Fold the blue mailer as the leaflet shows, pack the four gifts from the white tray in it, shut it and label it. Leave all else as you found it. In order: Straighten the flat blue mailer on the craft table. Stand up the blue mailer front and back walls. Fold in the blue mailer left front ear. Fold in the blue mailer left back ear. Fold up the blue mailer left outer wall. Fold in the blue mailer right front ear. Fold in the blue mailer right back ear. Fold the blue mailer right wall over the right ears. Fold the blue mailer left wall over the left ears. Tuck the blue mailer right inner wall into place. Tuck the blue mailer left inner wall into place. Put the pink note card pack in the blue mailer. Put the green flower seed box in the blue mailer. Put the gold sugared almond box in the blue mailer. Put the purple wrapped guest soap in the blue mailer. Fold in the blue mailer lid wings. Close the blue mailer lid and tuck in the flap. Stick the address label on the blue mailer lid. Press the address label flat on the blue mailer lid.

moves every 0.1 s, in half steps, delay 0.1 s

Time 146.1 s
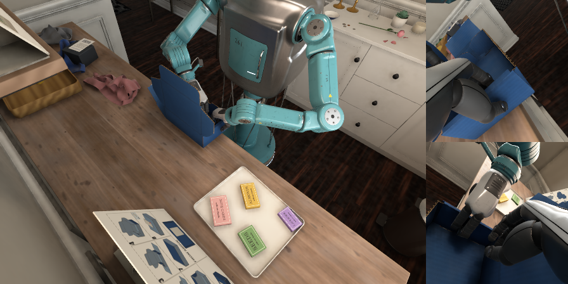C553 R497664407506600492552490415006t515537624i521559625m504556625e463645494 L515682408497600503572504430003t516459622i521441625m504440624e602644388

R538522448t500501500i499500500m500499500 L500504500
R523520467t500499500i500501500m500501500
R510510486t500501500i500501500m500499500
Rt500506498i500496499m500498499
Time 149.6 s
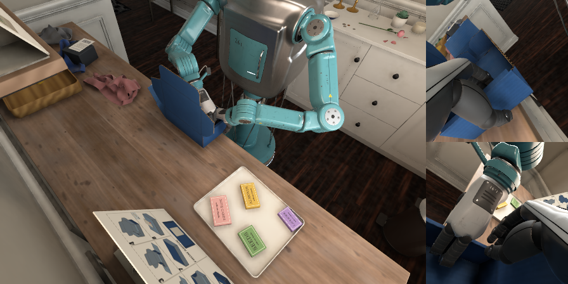C553 R502665400506599491552490415005t515537625i521556625m504557625e468644488 L515683408497600503572504430027t515474624i521432626m504432626e602644388

R475490533 L500492500t500501500
R448476567 L501476502t500505500i500496500m500496500
R434470584500498500500 L499442503
R436470583t500499500i500501500m500501500 L496416501t500501500i500499500m500498500
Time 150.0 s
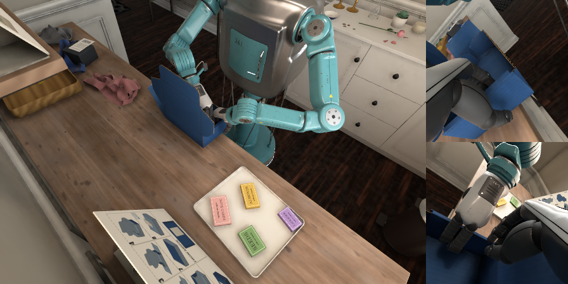C553 R495662409505599491552490415005t515537625i521556625m504557625e460645498 L515679409497600503571504430031t515477625i521430626m504430626e601642387

R438472583499498498500 L488424502498496501500t500505500i500495500m500495500
R437476587496500495500t500498500i500503500m500502500 L475448508496492501500t500501500i500498500m500498500
R439482591493500490500t500496500i500504500m500504500 L462472512494488502500t500507500i500493500m500493500
R439488593489500487500t500498500i500502500m500502500 L456486514494486502500t500501500i500499500m500499500
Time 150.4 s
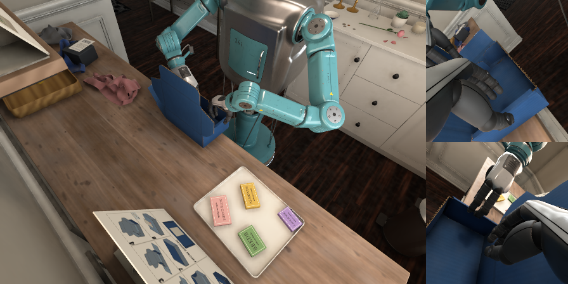C553 R482656426508599488552486416008t515535625i521558625m504558625e452646516 L512665409496600501574503433039t515480625i521426626m504426626e596639385

R440492595488500483500t500493500i500506500m500506500 L454494515492484502500t500506500i500495500m500494500
R441492597486500483500t500498500i500502500m500502500 L450496516492484502500t500501500i500499500m500499500
R440490595486500483500t500493500i500507500m500507500 L435506527t500507500i500494500m500494500
R440492595486500483500t500498500i500502500m500502500 L425522534t500511500i500490500m500490500
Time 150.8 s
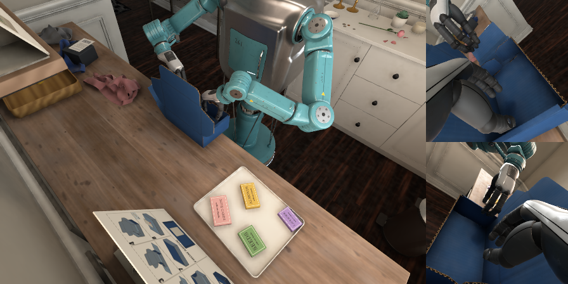C553 R470654446518596479549472418017t515531625i521563625m504563625e450646541 L501664412495600495581501441047t515484625i521422626m504421626e585640386

R440494595486500481500t500493500i500507500m500507500 L447552525t500516500i500485500m500485500
R441494592486502481500t500498500i500502500m500501500 L477576507
R447500584488506481500t500493500i500506500m500506500 L497590497
R451510577486512477500t500494500i500506500m500506500 L499586496
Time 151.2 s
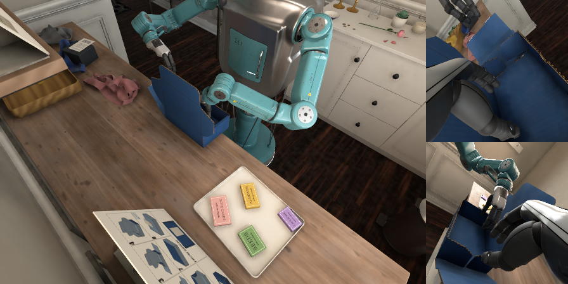C553 R458652465530590468544457421028t515525625i521568625m504568625e454644562 L492676416496600495581501442077t515500625i521407626m504407626e580646391

R452518574485518473500 L499564498
R456526566485520473500 L500540500
R474550542491514478500 L502526499
R491576518495508483500 L499524498
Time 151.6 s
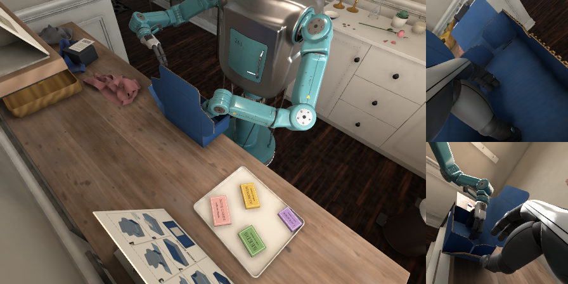C553 R449656479540579455525443422039t515520625i521574625m504574625e464647573 L492688416495600495581501441080t515501625i521406626m504406626e582649393

R499588504496508487500 L499516498
R500584500496508489500 Li500499499
R499554498 Lt500494501i500501500m500501500
Lt500489501i500504501m500503500
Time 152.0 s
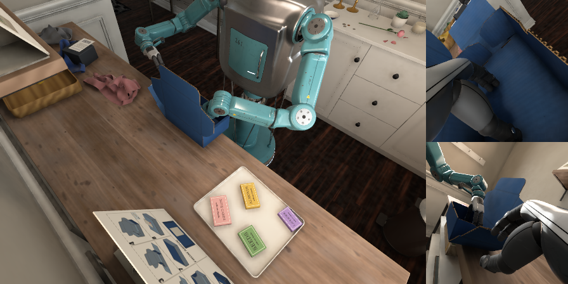C553 R449673480545573450515438423040t515520625i521574625m504574625e471655571 L491689416495600495581501442081t515503624i521406625m504406625e582649394

R500502500502500499500 Lt500490501i500504501
Lm500502500
Lt500492501i500504500
Li500503500
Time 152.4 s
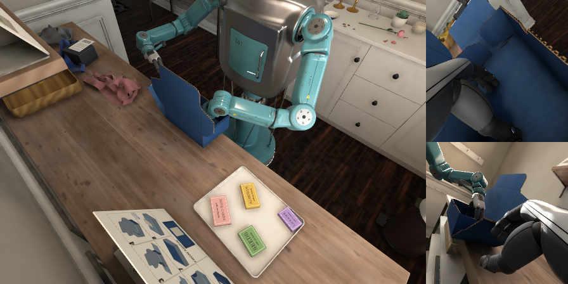C553 R450673480545574450515438423040t515520625i521574625m504574625e471655571 L491689416495600495581501442080t515502624i521406626m504408625e582649394

R497500499 Lt500493501
R497500497 Lt500494500i500502500m500499500
R497500497 Lt500495500
Li500501500
Lt500496501
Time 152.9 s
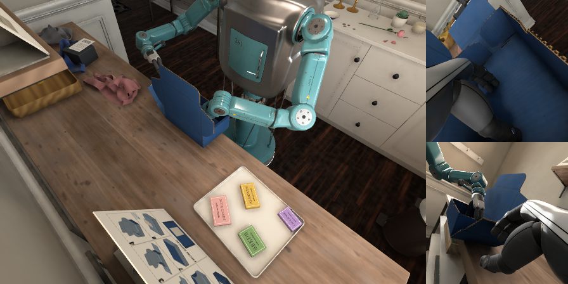C553 R449673480545574450515438423040t515520625i521574625m504574625e470655571 L491689416495600495581501442080t515502624i521406625m504408625e582649394

Lm500498500
Lt500497501
R509500489
R526500471
R535498459499498503500
R530496457495494506500
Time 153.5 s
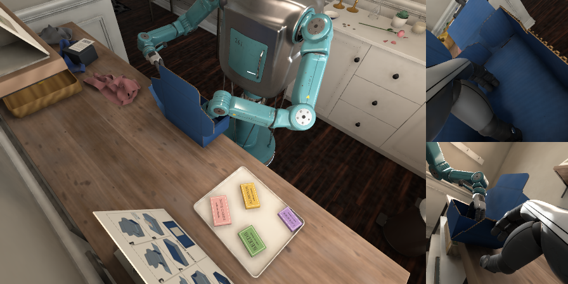C553 R454673475545574450516438423040t515520625i521574625m504574625e471656569 L491689416495600495581501442081t515502624i521406625m504406625e582649394

R520494458492486509500
R509492462489478512500
R507492462486474515500
R514490458486472515500
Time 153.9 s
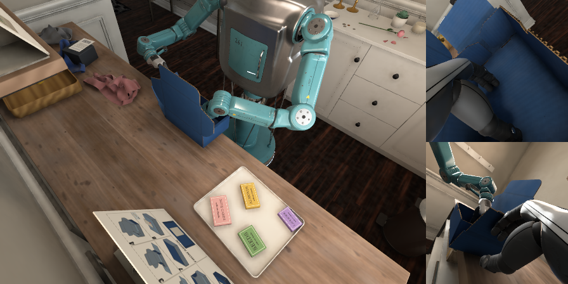C553 R457672467546574451531434431040t515520625i521574625m504574625e468658560 L491689416495600495581501442081t515503624i521406625m504406625e582649394

R523486455486474515500
R531484452486478517500
R535488451490482516500
R539490450497486511500
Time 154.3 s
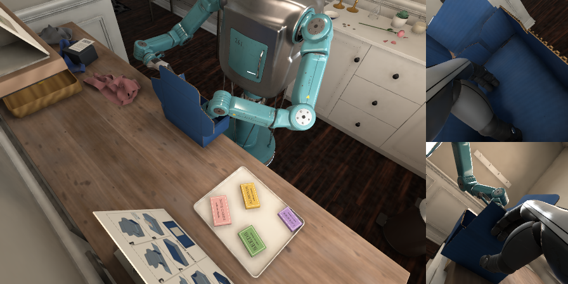C553 R463669457546575452550434444039t515520625i521574625m504574625e465660549 L491689416495600495581501442081t515503624i521406625m504406625e582649394

R539500452499490504500t500501500i500499500m500499500
R538512454497494499500
R532524462503498503500t500498500i500502500m500502500
R524530471512500513500i500505501
